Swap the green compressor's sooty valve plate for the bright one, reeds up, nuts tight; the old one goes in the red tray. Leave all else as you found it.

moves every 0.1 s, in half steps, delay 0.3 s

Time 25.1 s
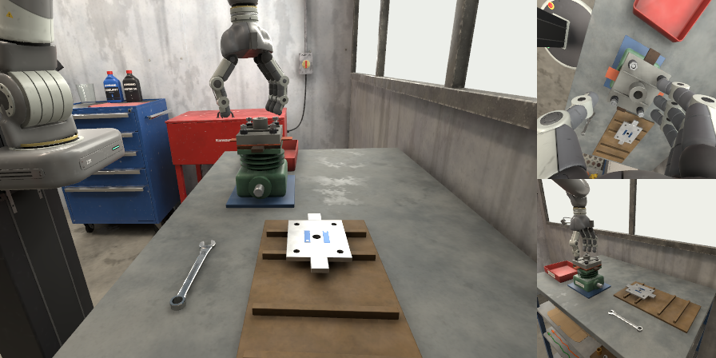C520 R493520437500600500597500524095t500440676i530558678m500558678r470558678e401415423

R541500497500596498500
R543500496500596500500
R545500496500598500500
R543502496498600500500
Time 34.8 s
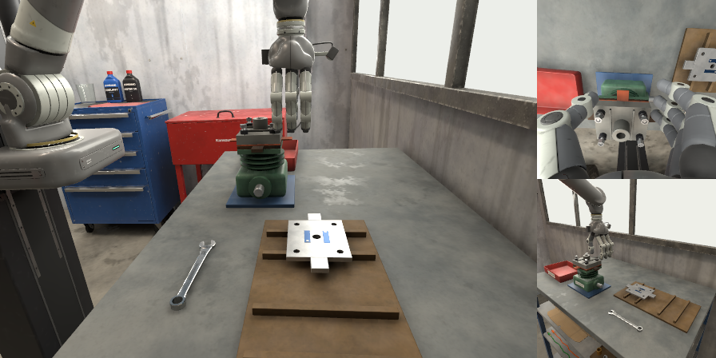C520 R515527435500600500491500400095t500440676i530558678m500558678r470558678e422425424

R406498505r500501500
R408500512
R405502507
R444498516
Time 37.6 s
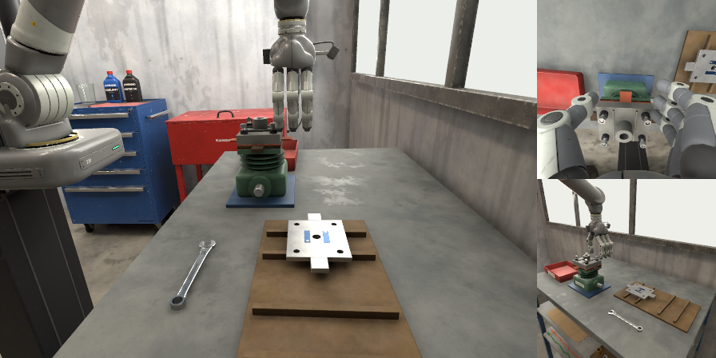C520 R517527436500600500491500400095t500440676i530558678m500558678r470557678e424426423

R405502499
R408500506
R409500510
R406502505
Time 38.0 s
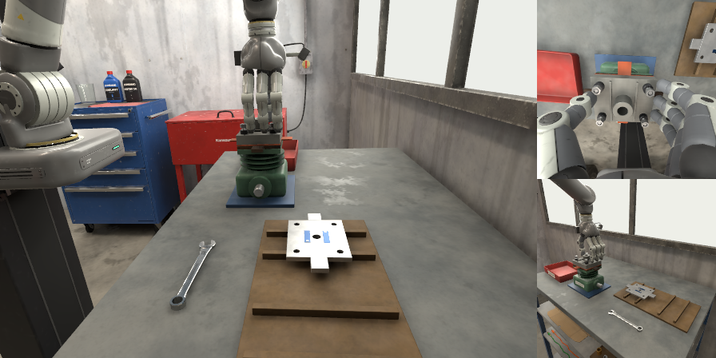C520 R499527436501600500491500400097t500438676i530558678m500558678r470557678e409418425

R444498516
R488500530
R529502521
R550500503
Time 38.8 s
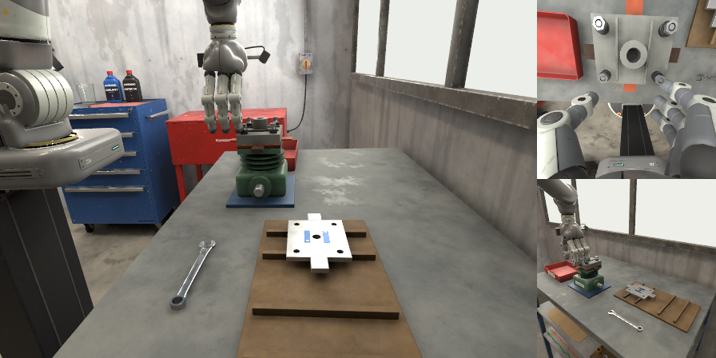C520 R481527441500600500490500400095t500440676i530563678m500558678r470558678e394413429

R563500497m500494500e551522485
R566498496m500498500r500495500
R565500500r500493500
R562500497r500498500
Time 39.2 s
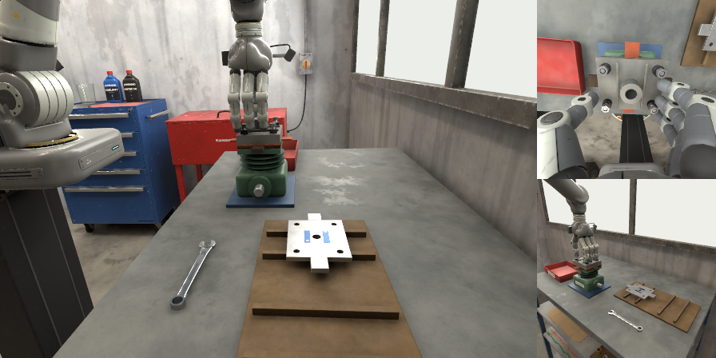C520 R495527440499600500490500400096t500440676i530558678m500559678r470563678e407417427

R563498497t500499500
R558502494m500495500
R542500483m500499500
R511500474r500493500
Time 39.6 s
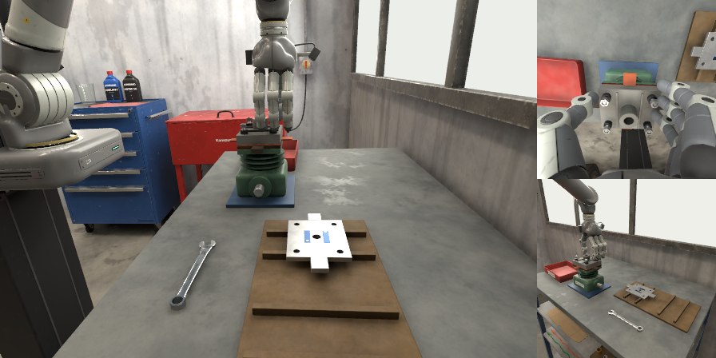C520 R509527439500600500491500400099t500440676i530558678m500562678r470558678e418423425

R463498481r500498500
R423498498
R407498508r500501500
R407498508
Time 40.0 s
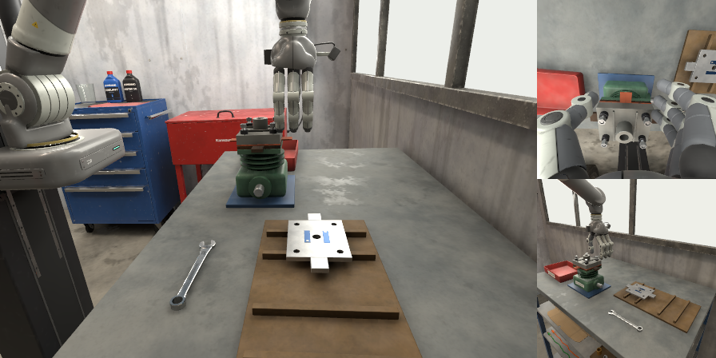C520 R518527436499600500491500400095t500440676i530558678m500558678r470558678e425427423

R404500501t500506500
R406498505t500503500
R407500510
R406502505t500507501
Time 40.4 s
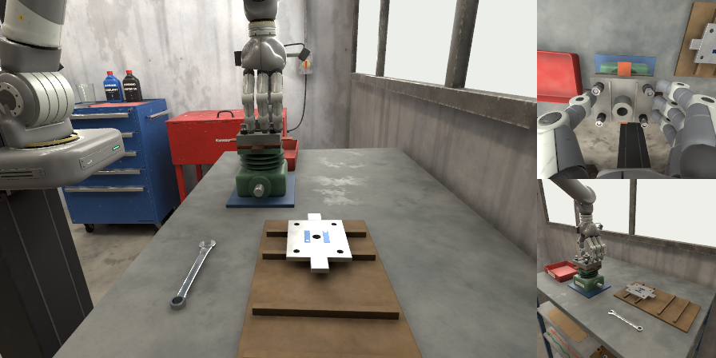C520 R499527436501600500491500400097t500437675i530558678m500558678r470558678e409418425

R444498516
R488500530
R529502521
R552500503
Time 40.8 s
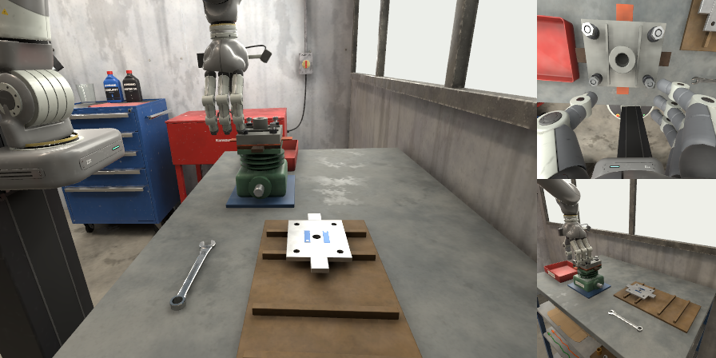C520 R478527438501600500491500400096t500439675i530558678m500558678r470558678e390413429

R562500493
R567500498500498500500t500499500
R563500497
R563498497e554518483
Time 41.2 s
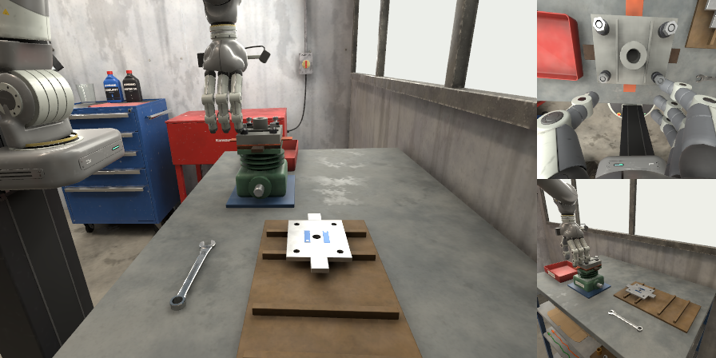C520 R482527441500600500490500400094t500440676i530563678m500558678r470558678e394413429

R562500497m500495500
R566500496m500498500
R565500500r500494501
R562500497r500498500
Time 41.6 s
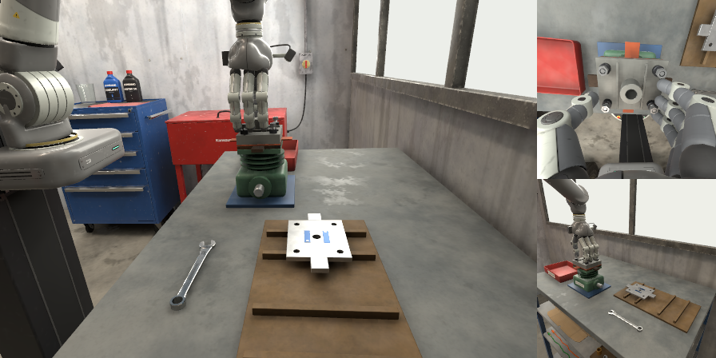C520 R495527440499600500491500400096t500440676i530558678m500559678r470563678e407417426

R563498497
R558502496m500495501
R539498499m500499500
R512500502r500493501
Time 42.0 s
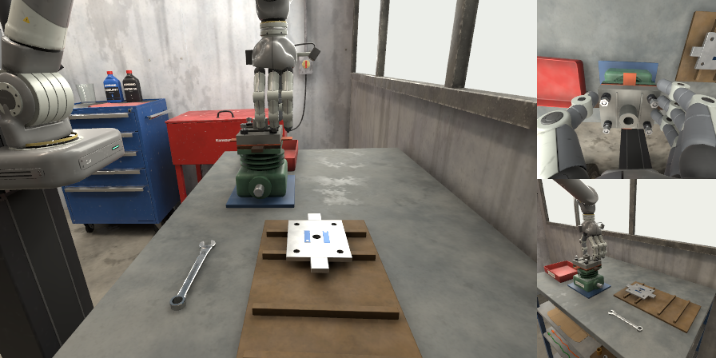C520 R509527439500600500491500400099t500440676i530558678m500562678r470558678e418423424

R500498502r500497501
Rr500499500
hold
hold
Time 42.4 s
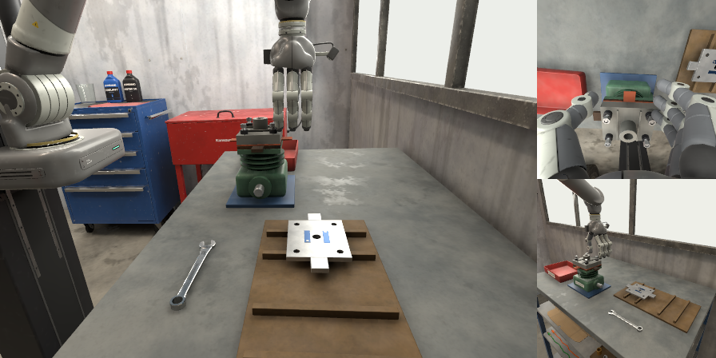C520 R517527439500600500491500400095t500440676i530558678m500558678r470559678e425427424

hold
Rt500499500i500503501m500502500r500503500
Rt500492502i500519500m500509502r500514501
Rt500484503i500537496m500520502r500535498
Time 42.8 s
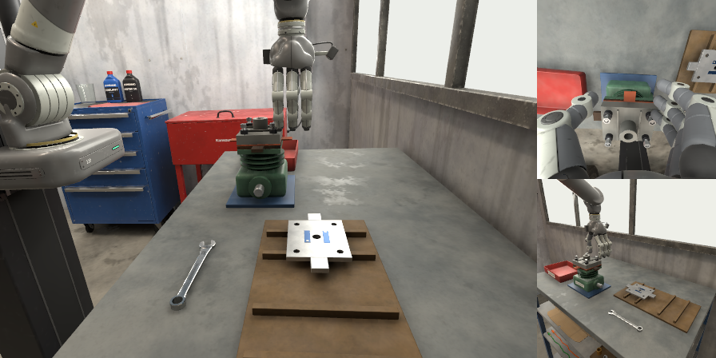C520 R517527439500600500491500400095t500439676i530558678m500558678r470558678e425426424

Rt500476502i500548487m500525501r500552486
Rt500478499i500539485m500522498r500544482
Ri500526486r500525486
Rt500491498i500513491r500512491
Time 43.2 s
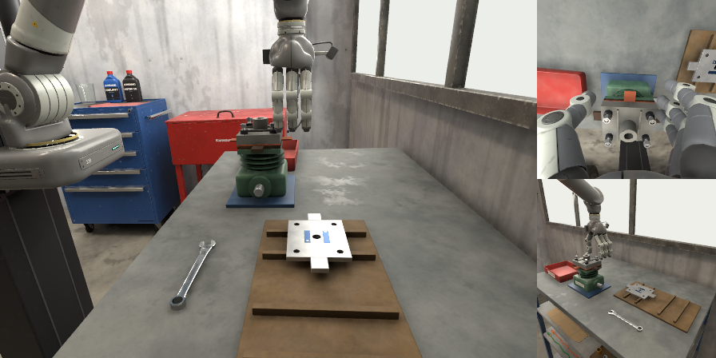C520 R517527439500600500491500400113t500432678i530578678m500568680r470575679e425426424

Rt500495498i500509493r500508494
Rt500497499m500501500r500506495
R496494497500496500500t500506499m500492500
R491482496500486500500t500511499m500487500
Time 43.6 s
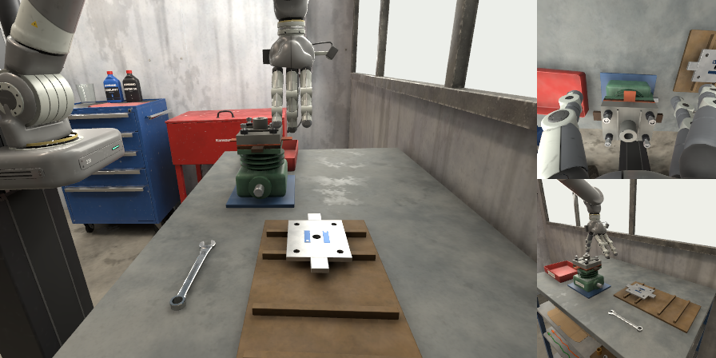C520 R517527439500600500491500400152t500412677i530618663m500589678r470617663e425426424

R485474495500478500500t500511499m500488500
R483472495500474500500t500509499m500489499
R481476493500470500500t500508500m500489500
R481482493500468500500t500507500m500488500
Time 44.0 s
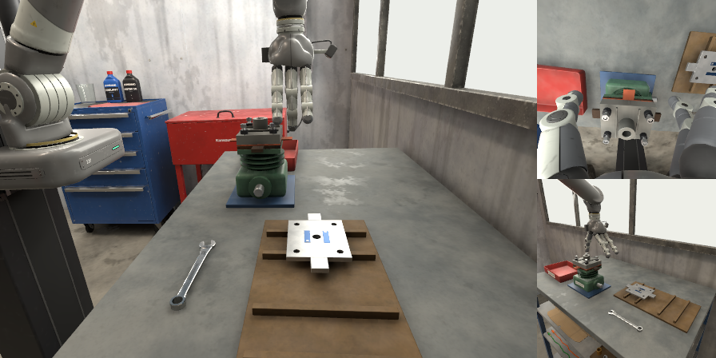C520 R516525438500600500496500400144t500415677i530625657m500582678r470624657e423426424

R479490492500468500500t500507500m500488500
R479496492500470502500t500507500m500488500
R479498492500470502500t500508500m500488500
R479500492500468500500t500508499m500488500
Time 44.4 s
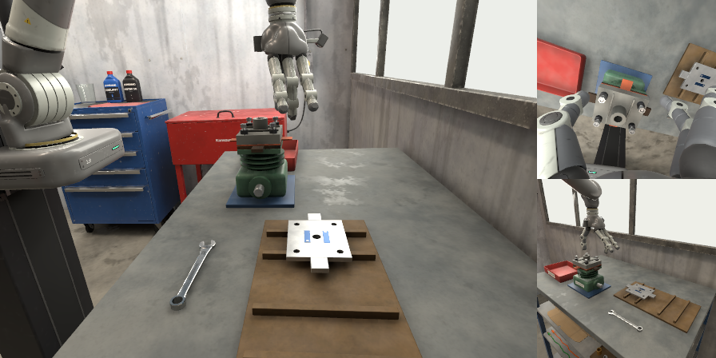C520 R513520437501600500516500401122t500424676i530625657m500569678r470624657e418423423

R479498492500468500500t500509500m500488500
R479498492500468500500t500509500m500488500
R481500493500468500500t500510500m500488500
R479500494500470500500t500510500m500488500
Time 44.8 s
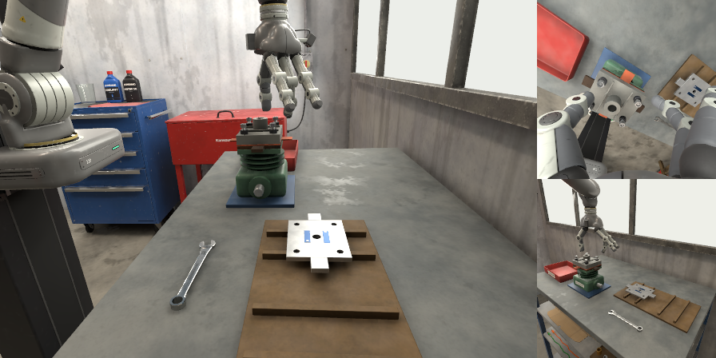C520 R508519435501600500543500410096t500433676i530625657m500552678r470624657e414420422

R479500492500470502500t500510500m500488500
R479500492500468502500t500511500m500488500
R481500493500468500500t500512500m500488500
R479500492500470500500t500512500m500495500
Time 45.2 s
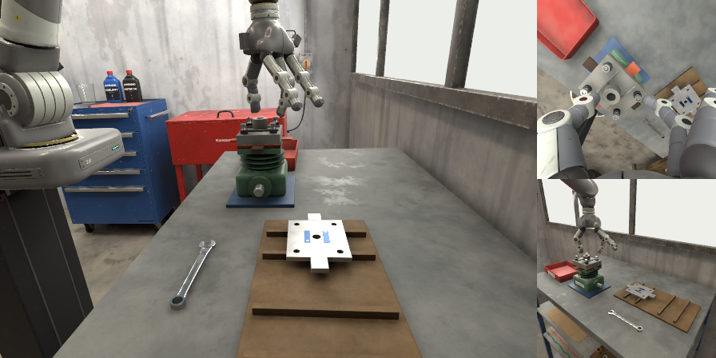C520 R503519434501600500564499423071t500444676i530625657m500538678r470624657e410419422

R479498492500470500500t500512500m500495500
R479500492500468500500t500512500
R479500494500468500500t500513500
R479502494500468502500t500509500
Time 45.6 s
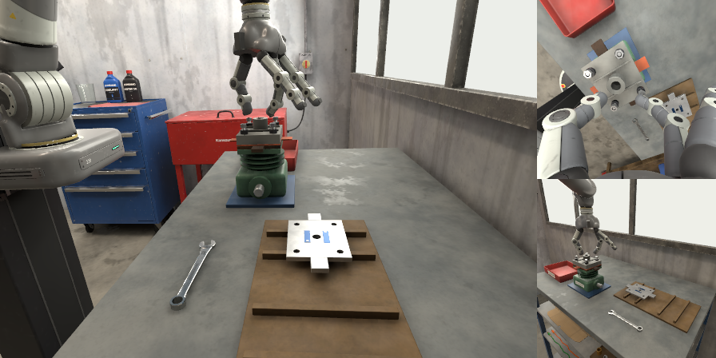C520 R498519432501600500581499441045t500457676i530625657m500525678r470624657e406417421

R481504493500468502500t500505498i500499501m500491497r500498502
R481508493500470500500t500503500i500500499m500500499r500501500
R479508492500470500500t500505498i500499500m500495498r500499501
R477508492500470500500t500512497i500497503m500486495r500494505
